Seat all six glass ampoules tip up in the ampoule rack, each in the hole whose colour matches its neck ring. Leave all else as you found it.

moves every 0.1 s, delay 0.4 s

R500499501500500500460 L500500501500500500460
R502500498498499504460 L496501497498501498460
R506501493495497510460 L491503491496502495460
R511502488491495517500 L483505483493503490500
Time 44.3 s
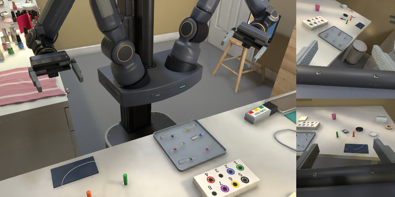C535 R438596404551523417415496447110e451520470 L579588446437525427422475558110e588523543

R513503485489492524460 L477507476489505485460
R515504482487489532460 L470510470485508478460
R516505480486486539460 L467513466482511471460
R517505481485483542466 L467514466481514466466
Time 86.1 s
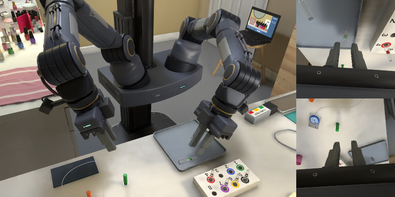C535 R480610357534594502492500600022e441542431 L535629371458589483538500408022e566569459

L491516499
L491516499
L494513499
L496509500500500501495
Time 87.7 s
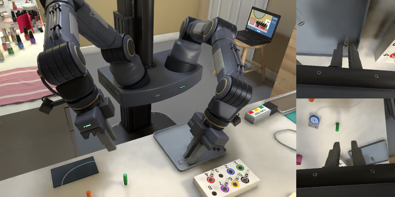C535 R480610357534594502492500600022e441542431 L530638369457589484537501407011e563575457

L504480501499502497500
L512472498493506487500
L520471495488511477500
L522475494486514470500
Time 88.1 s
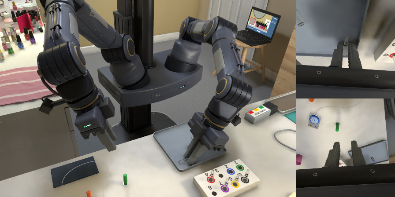C535 R480610357534594502492500600022e441542431 L530638369457589483537500407010e564575457

L524481493487516466500
L524487493489516465500
L524489494490516464500
L524491494492515464500
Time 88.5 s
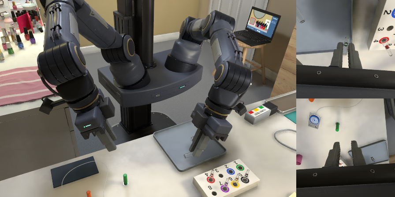C535 R480610357534594502492500600022e441542431 L536627368476594476525483405010e559566460

L523491494494515463500
L523493494496514462500
L523494495498513462500
L524496495500512460500
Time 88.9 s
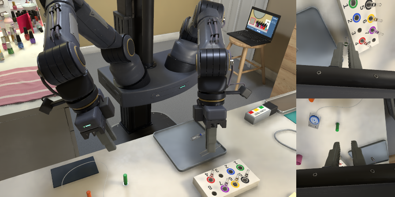C535 R480610357534594502492500600022e441542431 L546622364515592463489464407010e549560464

L523498494500510462500e466520499
L519504495501507468500
L516509497501504476500
L511511498501502487500
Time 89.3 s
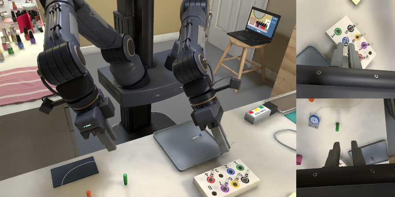C535 R480610357534594502492500600022e441542431 L555620362551572453454476414010e537561465

L506512500
L503507501
hold
hold
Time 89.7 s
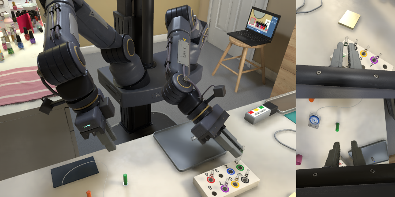C535 R480610357534594502492500600022e441542431 L563622359571547448442499419010e528570464

L500500502
hold
L500501501
L501502501
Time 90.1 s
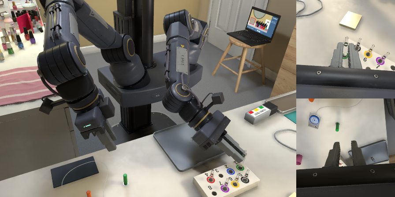C535 R480610357534594502492500600022e441542431 L564624359572546448441500419010e528571463

L501504501
L501504501
L501504501
L501504502
L500505502
L500505501
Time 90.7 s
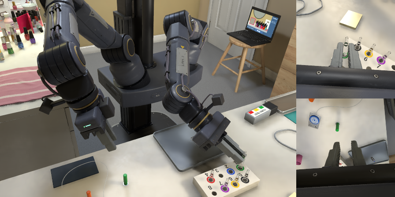C535 R480610357534594502492500600022e441542431 L564626359572546448441500419010e528571463

L500504501
L500504501
L500505502
L500505502
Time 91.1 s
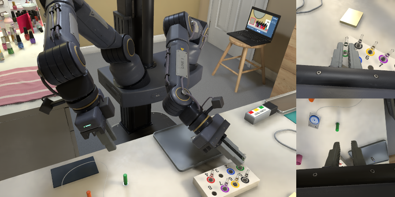C535 R480610357534594502492500600022e441542431 L564628359572546448441500419010e528572463

hold
L500500501
hold
hold
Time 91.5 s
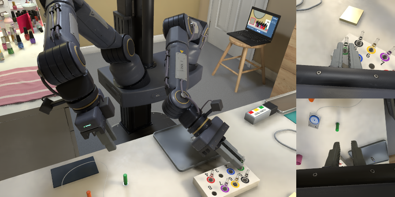C535 R480610357534594502492500600022e441542431 L564630359572546448441500419010e527574462

L500499501500500500508
hold
hold
hold
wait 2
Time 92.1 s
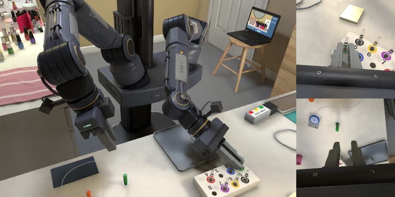C535 R480610357534594502492500600022e441542431 L564631359572546448441500419010e528574462

L494491506
L488484512499499502500
L483477519497497511500
L483477523496494522504
L486481524495491531500
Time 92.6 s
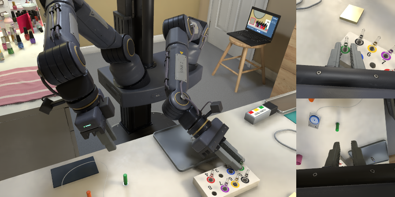C535 R480610357534594502492500600022e441542431 L564631359572546448441500419018e527573463

L490490523496488536500
L494495523497485538500
L494496525499483539500
L493496527501482538500
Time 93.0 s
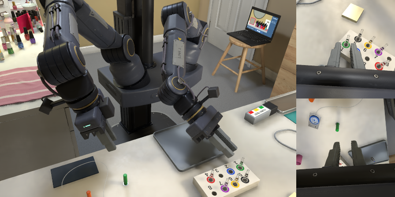C535 R480610357534594502492500600022e441542431 L558623365566555449445489417018e527562468

L493496529503481538500
L493498530505480538500
L493500531507479537500
L491503531510479535500
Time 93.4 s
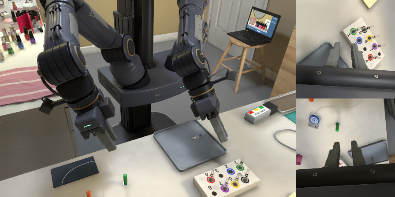C535 R480610357534594502492500600022e441542431 L554620376536583458480462409022e545545475

L490507529512480532500
L490513524511483527500
L490518518510487521500
L491518510506492513500
